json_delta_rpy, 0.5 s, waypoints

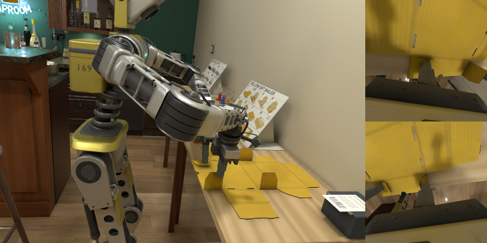R 393 -193 67, -2 12 -99, 13 -98 -12, 0. L 370 -14 21, 5 -34 -94, 12 -93 34, 0. Base. Camera 200 -931 480, 7 95 -32, 99 -4 11

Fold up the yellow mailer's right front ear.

{"right": {"position": {"x": -5.0, "y": 40.1, "z": -37.1}, "rotation": {"roll": 12.5, "pitch": 1.4, "yaw": 0.1}}, "left": {"position": {"x": 0.1, "y": 0.0, "z": -3.8}, "rotation": {"roll": 0.3, "pitch": 0.2, "yaw": 0.0}}, "base": {"forward": 0.0, "left": -0.1, "turn_left": 0.0}}
